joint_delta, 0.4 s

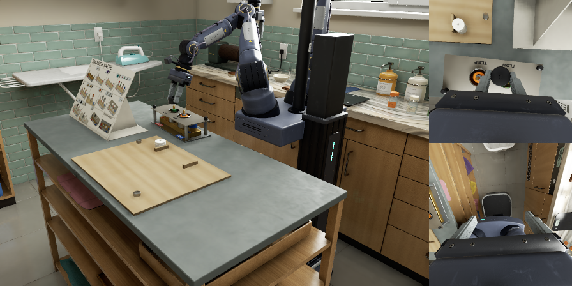R joints -42 10 -3 90 -15 92 39, 348 -82 367, 0 0 -100, 0 -100 0, 110. L joints -45 64 -106 125 55 45 6, 317 421 139, 2 39 -92, 100 -5 0, 41. Torso joints 562. Base. Camera -947 1272 563, 70 -60 -38, -65 -76 1

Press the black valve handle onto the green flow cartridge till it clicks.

R500499500501500499500500 L484529537489516502539490 B500500500
